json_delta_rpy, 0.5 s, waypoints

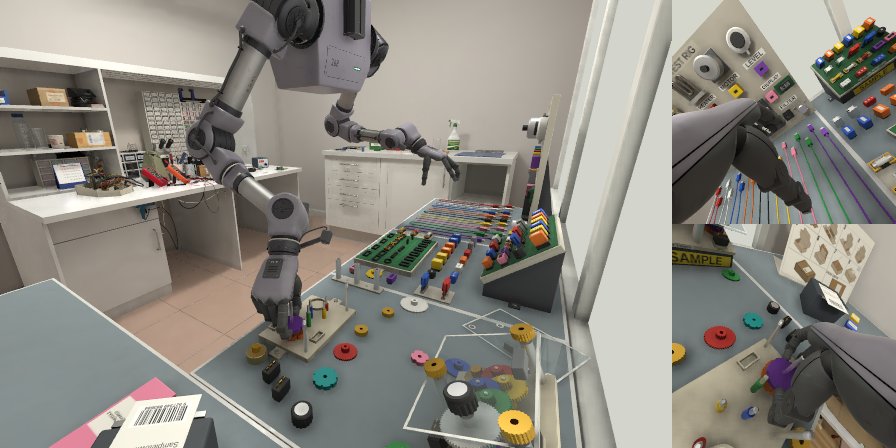R 236 -466 24, 9 5 -99, 34 -94 -2, 25, tips 16 19 108, 23 74 109, 5 45 63, -12 43 56, -28 41 51. L 289 320 189, 24 0 -97, -97 0 -24, 96, tips 15 12 123, 26 -105 124, 5 -106 125, -16 -106 122, -40 -102 103. Base. Camera 576 -824 391, -52 80 -31, 84 54 -1

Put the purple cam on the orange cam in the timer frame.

{"right": {"position": {"x": 0.5, "y": 0.2, "z": -4.1}, "grip": 0.32, "thumb": {"thumb_x": -0.5, "thumb_y": -4.2, "thumb_z": 0.1}, "index": {"index_x": 0.2, "index_y": 4.6, "index_z": 1.1}, "middle": {"middle_x": 0.0, "middle_y": 0.1, "middle_z": 0.0}, "ring": {"ring_x": 0.1, "ring_y": 0.1, "ring_z": 0.0}, "little": {"little_x": 0.2, "little_y": 0.1, "little_z": 0.0}}}
